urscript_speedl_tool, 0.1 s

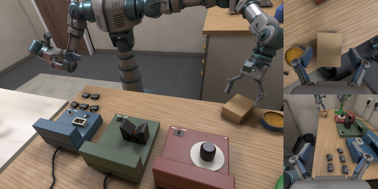R -361 325 677, 87 22 -44, -43 -12 -90, 96. L 302 442 461, -37 89 -28, -61 -1 79, 91. Camera 515, -8 63 77, 99 13 0

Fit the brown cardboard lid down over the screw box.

speedl(in_tool([0.000, 0.000, 0.000, 0.00, 0.00, 0.00]), a=5) # right
rq_move(0) # right
speedl(in_tool([0.060, 0.094, -0.147, 0.00, 0.00, 0.00]), a=5) # left
rq_move(0) # left
